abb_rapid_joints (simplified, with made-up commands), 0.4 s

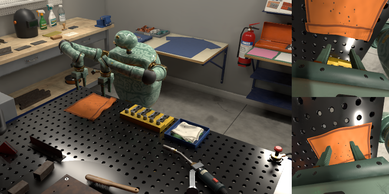R joints 136 40 -102 112 -100 107 -55, 477 -162 119, 0 1 -100, -100 0 0, 54. L joints 124 23 -84 104 150 -120 38, 469 57 134, 0 -2 -100, -100 -7 0, 54. Torso joints 175. Base. Camera 1786 1235 1026, -74 -49 -47, -56 83 1
T_ROB_R: MoveAbsJ [136.5,40.4,-102.4,112.1,-100.4,107.2,-55.2], v10, fine, tool0;
T_ROB_R: g_MoveTo 54.0;
T_ROB_L: MoveAbsJ [124.3,23.4,-84.4,104.2,150.0,-119.8,37.8], v10, fine, tool0;
T_ROB_L: g_MoveTo 54.4;
Set_torso [174.7];
Set_base [0.0,0.0,0.0];

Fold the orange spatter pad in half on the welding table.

T_ROB_R: MoveAbsJ [136.1,39.9,-102.8,111.0,-100.9,106.9,-55.8], v20, fine, tool0;
T_ROB_L: MoveAbsJ [123.6,22.4,-84.0,102.8,150.1,-121.7,34.0], v20, fine, tool0;
Set_base [-0.1,-0.3,0.0];
